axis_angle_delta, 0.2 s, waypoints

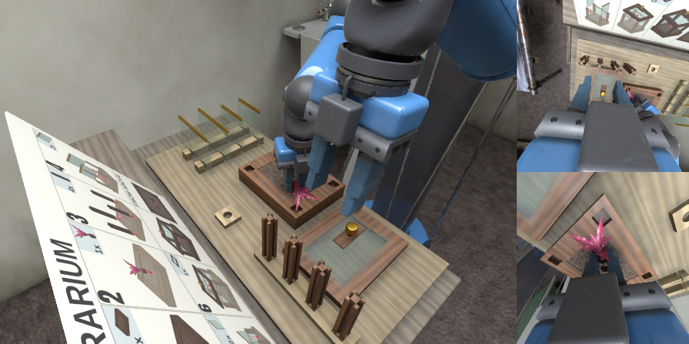R 435 -69 74, -5 -8 -100, 85 -52 0, 19. L 591 125 301, 15 0 -99, -4 -100 0, 42. Base. Camera 809 249 540, -48 -57 -67, -76 65 -2

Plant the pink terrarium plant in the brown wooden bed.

right position: 0.0 0.0 0.3; gripper: 0.0
left position: 0.0 0.0 0.0
base: 0.0 0.0 0.0
